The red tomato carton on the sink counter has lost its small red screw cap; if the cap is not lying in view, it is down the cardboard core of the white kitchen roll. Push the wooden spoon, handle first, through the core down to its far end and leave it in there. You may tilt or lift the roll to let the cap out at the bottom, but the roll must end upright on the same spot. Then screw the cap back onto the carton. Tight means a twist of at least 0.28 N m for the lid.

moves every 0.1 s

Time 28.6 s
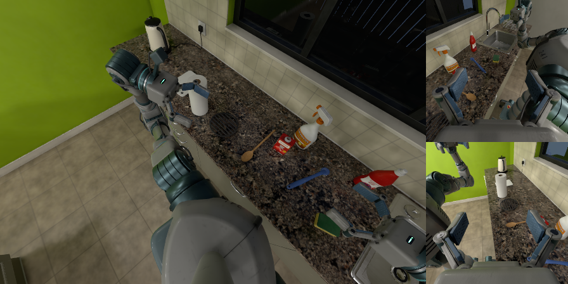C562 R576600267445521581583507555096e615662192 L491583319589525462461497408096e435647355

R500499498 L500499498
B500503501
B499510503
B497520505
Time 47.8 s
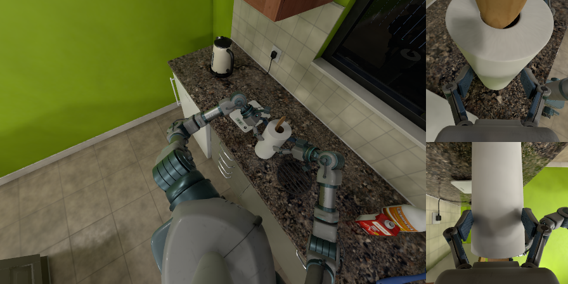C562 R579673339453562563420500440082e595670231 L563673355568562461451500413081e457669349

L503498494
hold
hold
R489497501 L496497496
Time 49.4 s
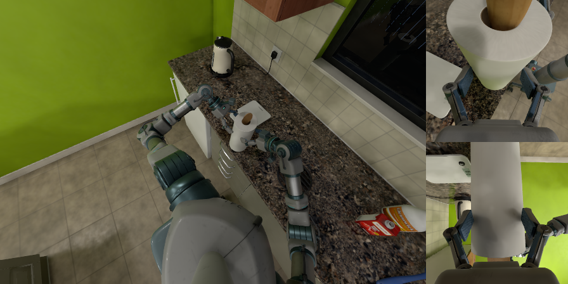C562 R542667347453562563420501440082e582672242 L527668362568562461451500413081e428661340

R519478494 L525479491
R534485491 L539486487e526495521
R542494489 L547494485e534501519
R546497489 L550497484e539505516
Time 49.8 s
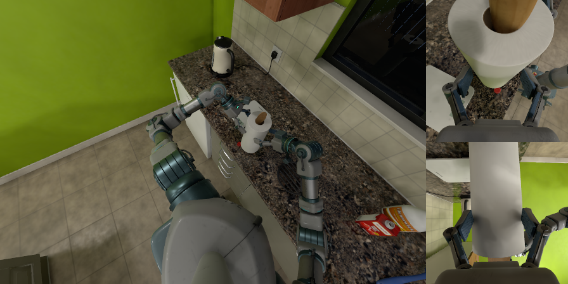C562 R558663343453562563420500440082e589670239 L543664359568563461451499413081e437659348

R545498489 L549497484e543509513
R543500489 L547500484500502499500
R539505491 L543504485
R524513495 L529513489
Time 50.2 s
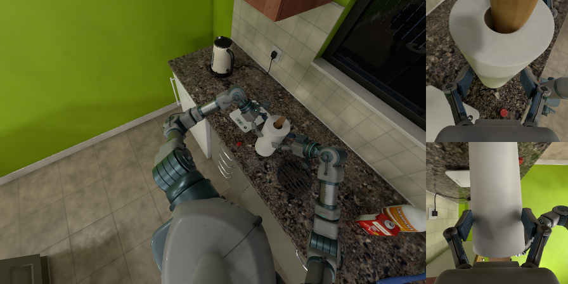C562 R577665339452561563421500439082e595668234 L562666355568563461451499413081e454663353

R508521498 L512521492
R498519500e492508500 L502519494
R496512501500500500514 L500512494500502499515
R497505501 L501505495
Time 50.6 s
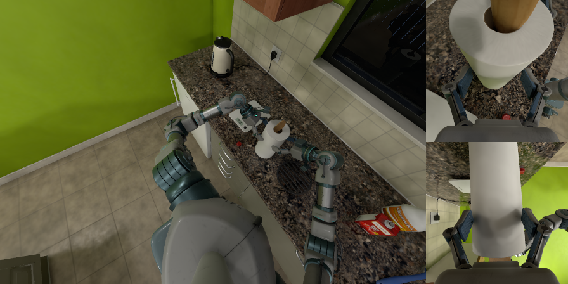C562 R578673339452561563421500439085e594671231 L563673355568562461450499413086e455666351

L502501495
hold
L499498498
R502497494 L495498500
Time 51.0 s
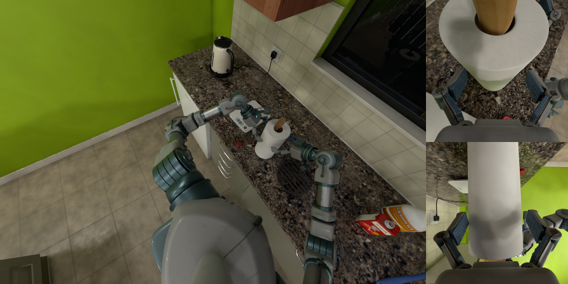C562 R577673339452561562421500439096e594671232 L563674354568562460450499414096e455666351

R506497490 L491498503
R510498485 L486498507
R511498483 L484499508
R509498485 L486498507
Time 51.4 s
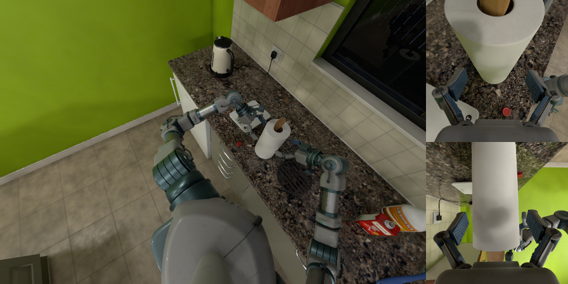C562 R582673333452561563421500439096e596672227 L557674358568562460450500414096e451664351

R506498489 L489498504
R504498494 L494498502
hold
hold
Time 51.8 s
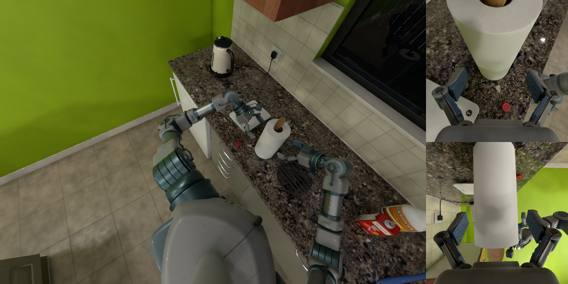C562 R583673332452561563421500439096e597672225 L555673359568562460450500414096e448664351

hold
hold
hold
R507499489505498494500 L497500498503501501497
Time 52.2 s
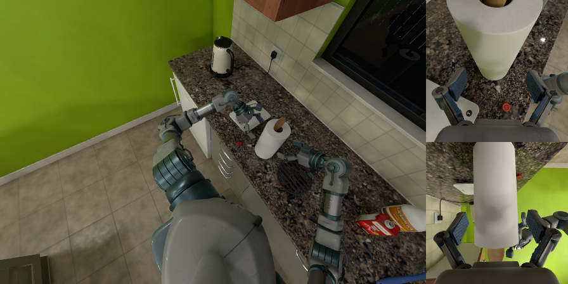C562 R583673331452561563421501439096e597672225 L555674359567562460449500414096e448664351

R516500478509496488500 L493503498506502503492
R525501467512495483500 L490506497508504504500
R529501460515494479500 L488507497510506505495
R532502457515493476500 L486507497511507506500
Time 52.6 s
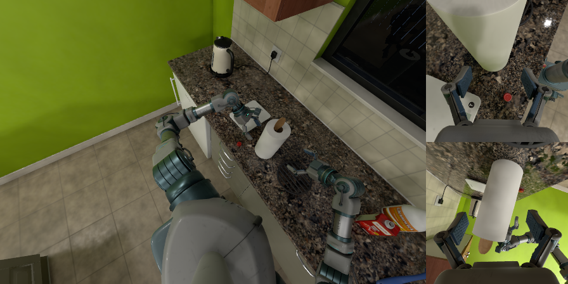C562 R595674317464560572431535436096e601675209 L551677358560571464443507418083e446661352

R533502458514493474500 L486507498511507507495
R533503460512494473500 L487508498510507507500
R533504461511496472500 L487508499510507506496
R533506462509497471500 L488508499510507507500
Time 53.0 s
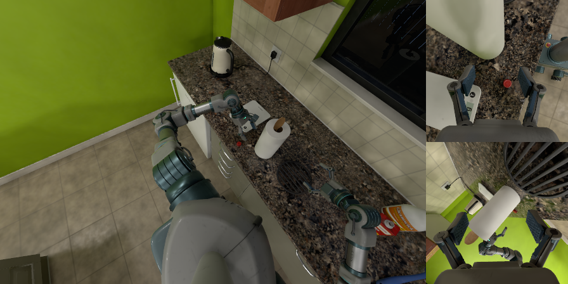C562 R610676300482557580459570441096e603675187 L545681358549582471434513426074e443656354

R531506463507497470500 L489507499510507507496
R531506465505498470500 L491507499509507507500
R531507466503499470500 L492507499509508507496
R531508467501499470500 L492507499509508507500
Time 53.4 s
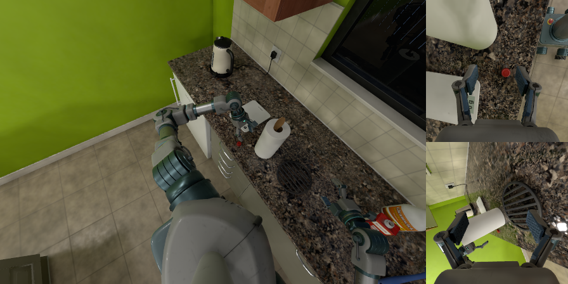C562 R622679287502555584492583446096e602672168 L541684359538589477425515435065e444654356

R530508468499500471500 L493506499509508508496
R529508469498501471500 L495506499508508508500
R529508469497501471500 L496506499508508508497
R529508469495502471500 L497507500508507508500
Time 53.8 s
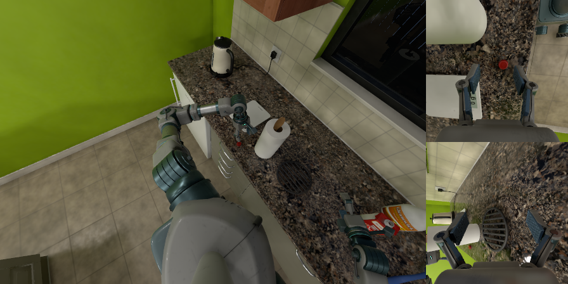C562 R638684273529550582533575443096e598667154 L539688359523596486416512448058e448653358

R529508469493502472500 L498506500508507508497
R528508469492503472500 L497507500507508508500
R529508469491503472500 L497508500507508508496
R529508470490504473500e478515494 L497510499507508508500
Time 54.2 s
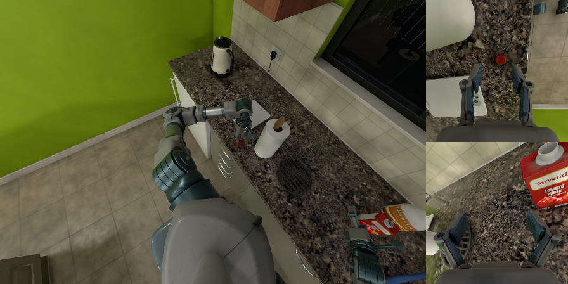C562 R651688259551542575558547434096e593665145 L538692360510599494409506459051e454655359

R529507469489504474500e471526501 L498512500507508508500
R529508469487505474500e463536510 L498516500505506507500
R528507470487506475500e457544522 L498518500503503504500
R523506475489506480500e460540527 L498516499501501502500
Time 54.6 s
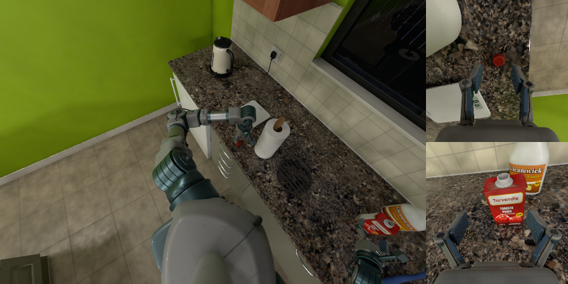C562 R663691247569532564565510425096e578678148 L537700360500600500406500466051e458657359

R515505481492505486500e471529525 L499512499
R507502490496503493500e485516516 L499505500
R502500497499502498500e495507509
hold
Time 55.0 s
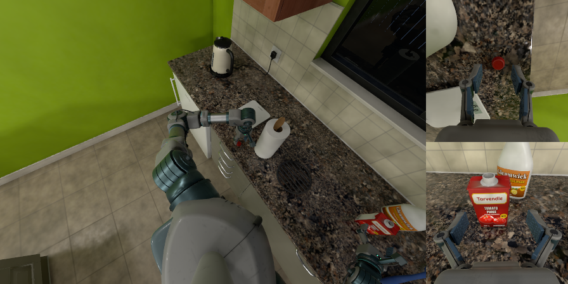C562 R667693243574529560563499422096e571686154 L537703360500600500406500467051e458658358

hold
R499499500500500500500
hold
R498502502 L499500499500500500497
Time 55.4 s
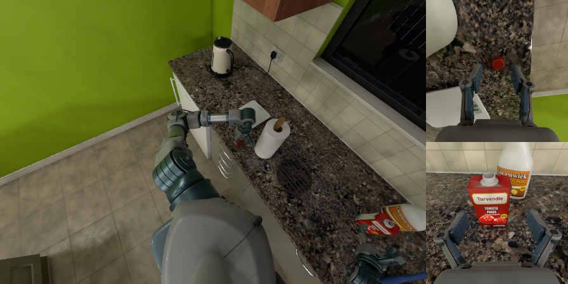C562 R667693243574529560563499422096e570686154 L537703360500600500406500466051e458658358

R496507505500501500500e489513517 L499504500
R499510509501502500500e488517526 L499507500500500499497
R505509513e497512526 L498508500
R511506514e505508524 L498508500
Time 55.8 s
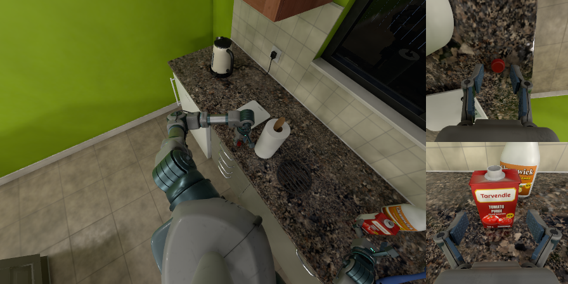C562 R668697248575529559562500421096e567691162 L537706360501600500406501466046e457659357

R515505512e508506525 L499507500
R517503511e509505525 L500506499
R517502511500501500500e509504525 L500506499
R512501508e507503520 L499505499
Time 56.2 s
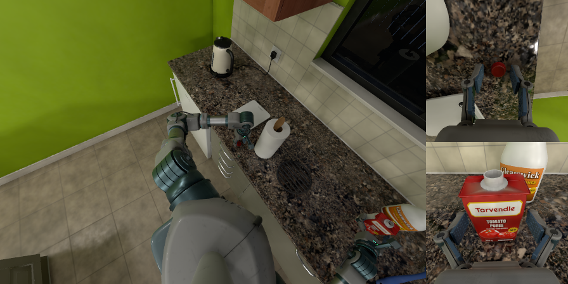C562 R675699254576529559561500421096e570693173 L537710360501600500406501467046e457660357

R505499503e504501510
Re502500503
R499499499
R499499499500500500474 L499498499500500500473
